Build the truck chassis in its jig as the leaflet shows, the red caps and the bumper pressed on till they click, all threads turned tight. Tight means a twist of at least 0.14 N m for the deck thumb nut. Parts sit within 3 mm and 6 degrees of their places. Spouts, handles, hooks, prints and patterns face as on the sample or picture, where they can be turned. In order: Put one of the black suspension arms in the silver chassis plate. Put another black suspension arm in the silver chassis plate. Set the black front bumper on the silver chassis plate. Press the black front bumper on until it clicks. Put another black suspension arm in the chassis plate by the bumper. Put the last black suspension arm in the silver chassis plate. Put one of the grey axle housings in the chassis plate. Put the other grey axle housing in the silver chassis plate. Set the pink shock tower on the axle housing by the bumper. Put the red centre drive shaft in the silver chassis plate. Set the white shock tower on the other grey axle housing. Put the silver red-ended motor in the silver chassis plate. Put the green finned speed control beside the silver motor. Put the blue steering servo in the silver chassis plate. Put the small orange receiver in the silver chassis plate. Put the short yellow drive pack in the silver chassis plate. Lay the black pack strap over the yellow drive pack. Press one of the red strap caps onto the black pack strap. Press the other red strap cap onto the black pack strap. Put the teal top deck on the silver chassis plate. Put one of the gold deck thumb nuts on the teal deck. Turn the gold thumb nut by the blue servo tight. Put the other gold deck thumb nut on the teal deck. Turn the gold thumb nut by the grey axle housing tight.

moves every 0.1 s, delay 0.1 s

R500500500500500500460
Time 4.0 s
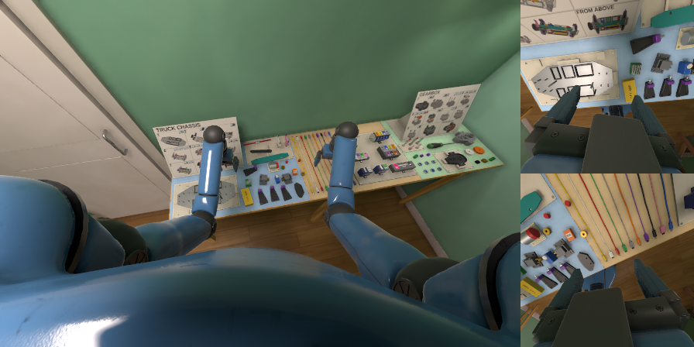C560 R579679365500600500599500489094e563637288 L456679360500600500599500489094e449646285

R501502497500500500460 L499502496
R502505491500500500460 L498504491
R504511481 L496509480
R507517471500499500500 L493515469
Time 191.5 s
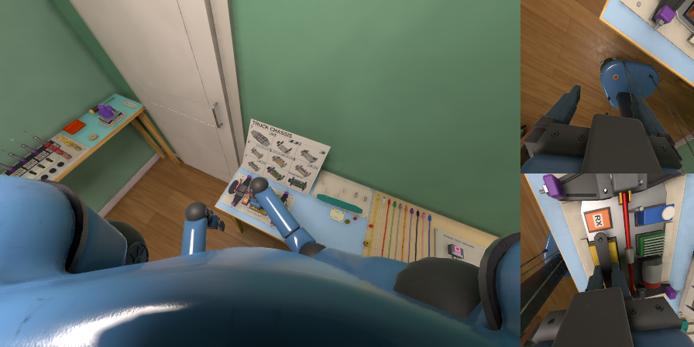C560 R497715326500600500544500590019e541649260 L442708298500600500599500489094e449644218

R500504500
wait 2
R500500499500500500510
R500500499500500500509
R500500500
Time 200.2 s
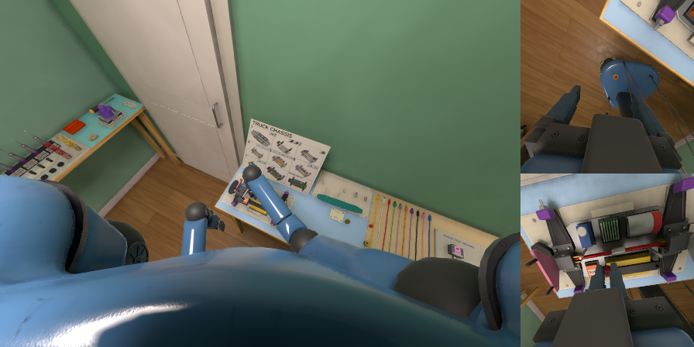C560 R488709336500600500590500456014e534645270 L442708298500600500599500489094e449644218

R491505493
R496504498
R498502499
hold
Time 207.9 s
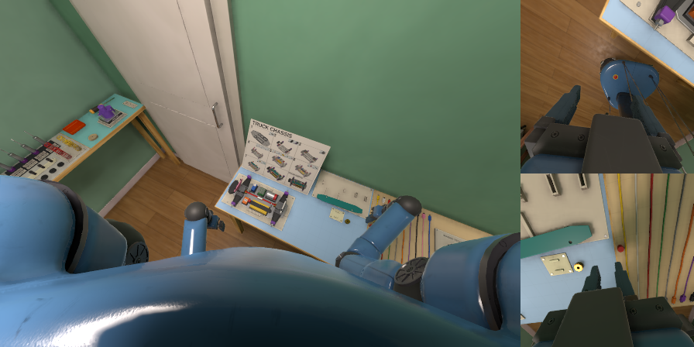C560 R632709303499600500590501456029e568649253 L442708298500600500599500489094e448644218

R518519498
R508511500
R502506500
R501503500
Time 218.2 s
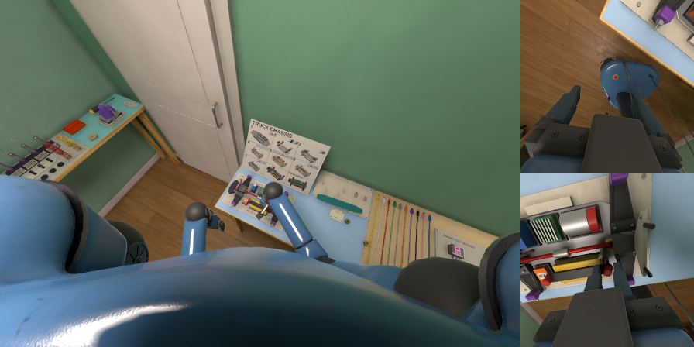C560 R510714320500600500590500455024e548651249 L442708298500600500599500489094e449644218

R500488499
R500477500
R501469500
R503466500499498500500
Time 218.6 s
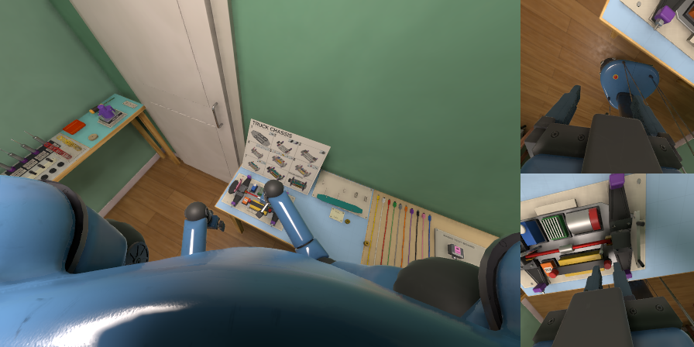C560 R511706320500600500590500456024e548651249 L442708298500600500599500489094e449644218

R507469501499496499528
R517478502500491499500
R529488504500485500500
R542496505500479500500
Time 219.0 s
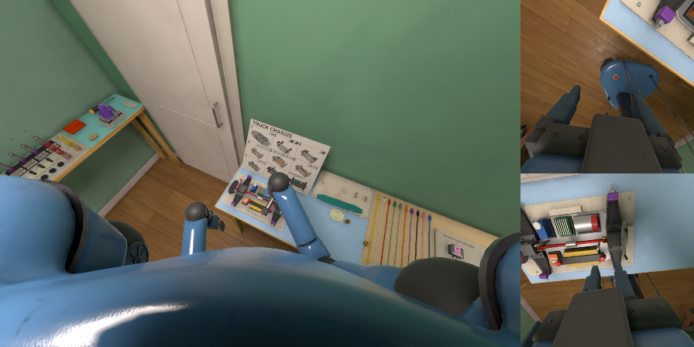C560 R516695321500600500594500466035e549651250 L442708298500600500599500489094e449644218

R553499507500474500500
R558500508500471500500
R561500508500469499500
R562500508500469499500
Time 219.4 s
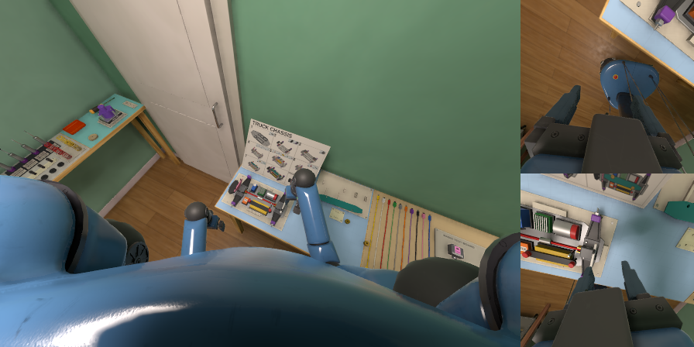C560 R540694324499600500600501506052e552651247 L442708298500600500599500489094e448644218

R562500508500469499500
R562501508500469499500
R563501509501468499500
R563505509501468499500
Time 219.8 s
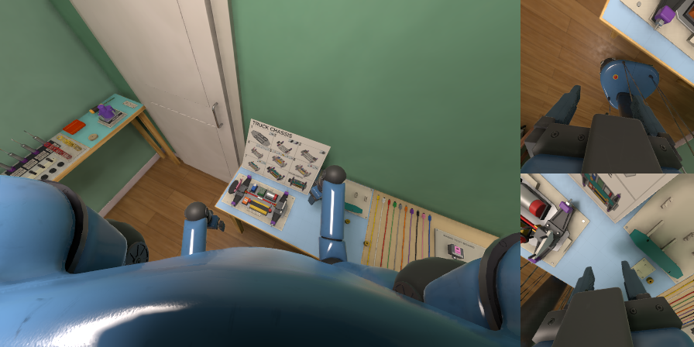C560 R567694327499600500586501551052e554651249 L442708298500600500599500489094e449644218

R562511508500469499500
R558521508500471499500
R552530508500475499500
R540535506500480499500
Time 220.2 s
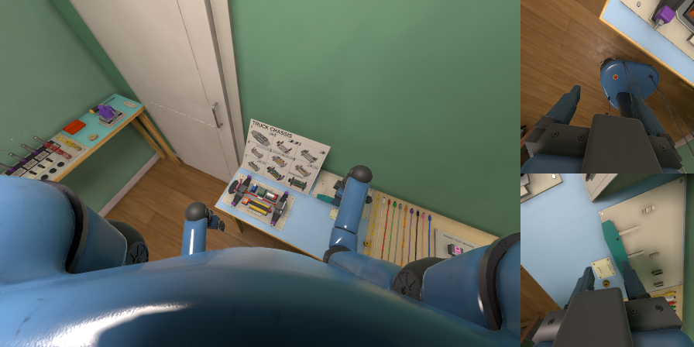C560 R594701330499600500554501584052e560650257 L442708298500600500599500489094e449644218

R528534504501486498500
R515524502501493498500
R505514501500497499500
R501507501
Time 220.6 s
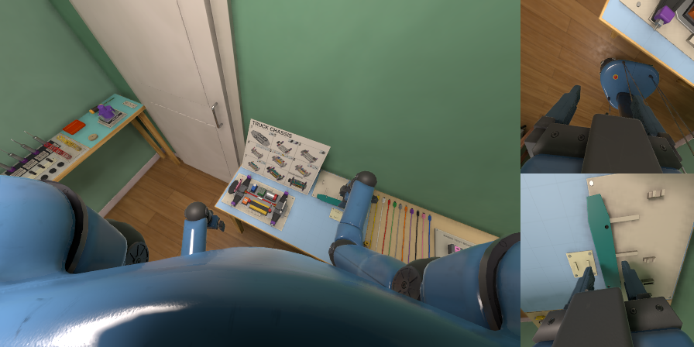C560 R604713332500600500538500592052e564648262 L442708298500600500599500489094e448644218

hold
R500501500
hold
hold
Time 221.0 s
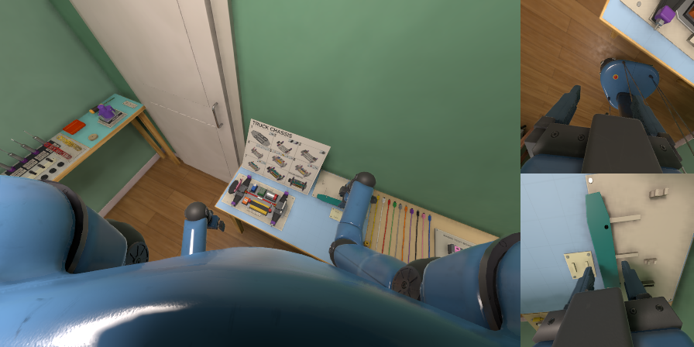C560 R604715332500600500538500593052e565648263 L442708298500600500599500489094e449644218

hold
hold
R500503500
R501507500
R501512500
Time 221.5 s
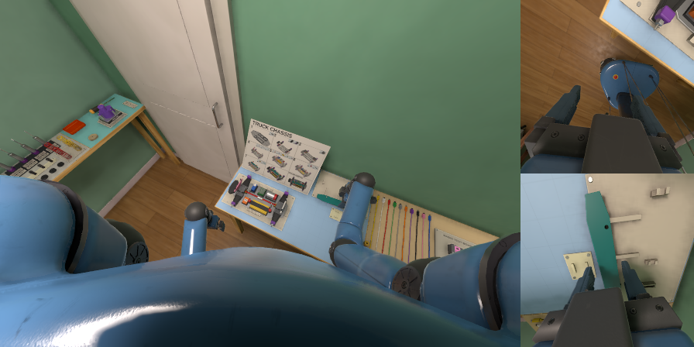C560 R604716332500600500538500593052e565648263 L442708298500600500599500489094e449644218

R500516500
R500514500
R500509500
hold
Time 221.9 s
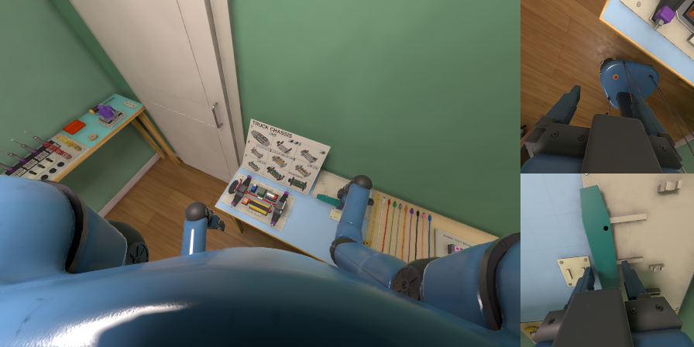C560 R604722332500600500538500593052e566648264 L442708298500600500599500489094e448644218

hold
R500500500501500500460
R500500499501500500460
R500500499500500500460
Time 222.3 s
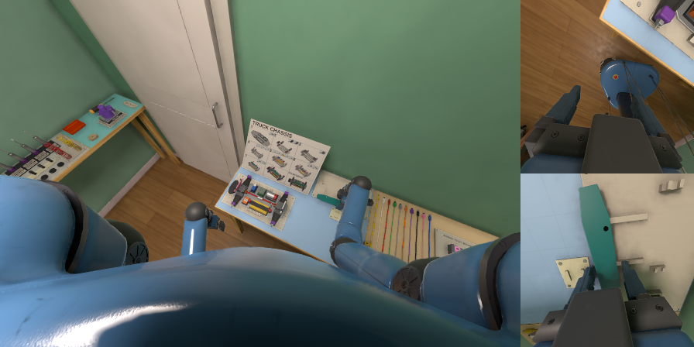C560 R605723332500600500538499593052e566648264 L442708298500600500599500489094e449644218

hold
R500499501500500500460
R500499500500500500490
R500500500500500500490
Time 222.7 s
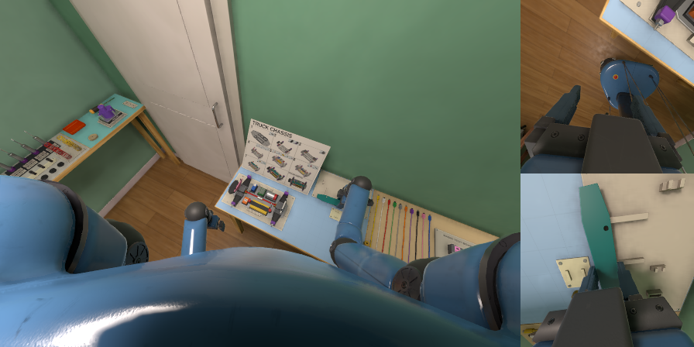C560 R605722332500600500538500593037e566648263 L442708298500600500599500489094e449644218

R500500500500500500490
hold
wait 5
R500495500
R499488500
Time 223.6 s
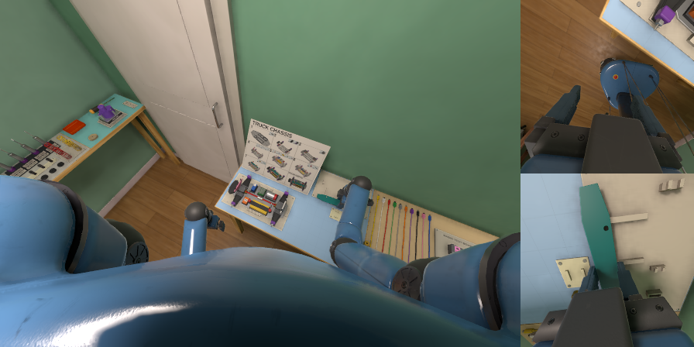C560 R605722332500600500538500593037e566648264 L442708298500600500599500489094e449644218

R498478499
R495469500
R486462501
R475459501
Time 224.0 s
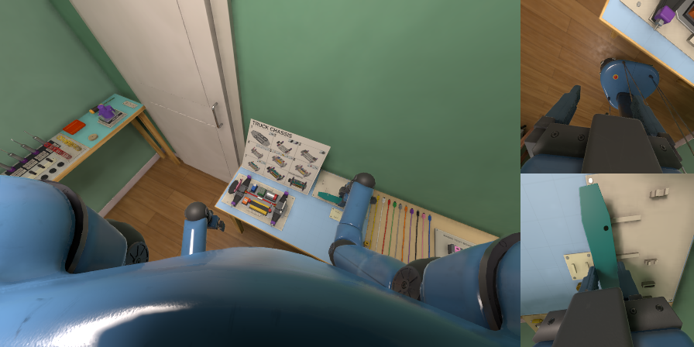C560 R603713332500600501538499593037e564648262 L442708298500600500599500489094e448644218

R462464502
R451471503500501501500
R444482503499502501500
R440491503
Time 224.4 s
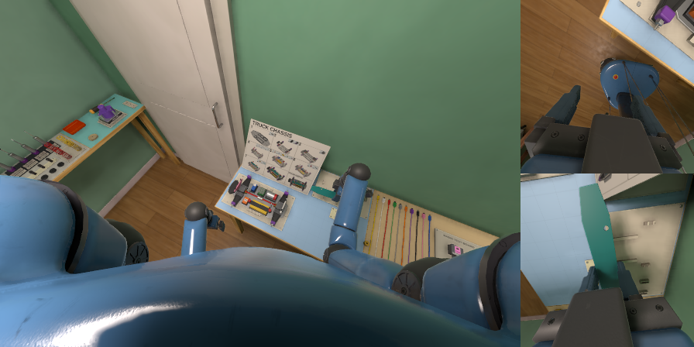C560 R588697333501600501538499592037e559650258 L442708298500600500599500489094e448644218

R439497503500501501500
R439500504
R439501503500502501500
R439501503
